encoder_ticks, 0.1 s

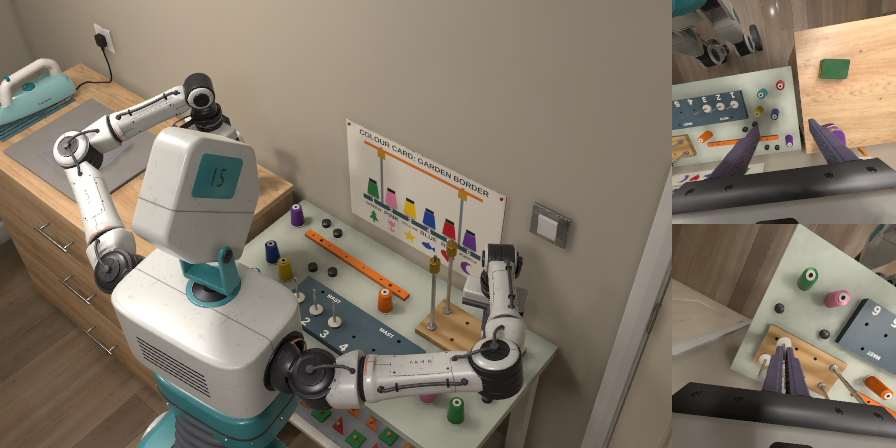R joints 109 62 -116 92 98 -80 15, 479 -388 124, 0 0 -100, -21 98 0, 6. L joints 125 58 -100 100 109 -103 34, 442 309 326, 8 -1 -100, 14 99 0, 90. Torso joints 364. Base. Camera -547 -761 1554, 57 43 -70, 56 -83 -6
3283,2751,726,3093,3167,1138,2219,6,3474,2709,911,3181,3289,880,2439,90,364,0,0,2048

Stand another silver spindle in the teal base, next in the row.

3293,2730,736,3171,3167,1132,2317,0,3474,2709,911,3181,3289,881,2439,90,364,0,0,2048
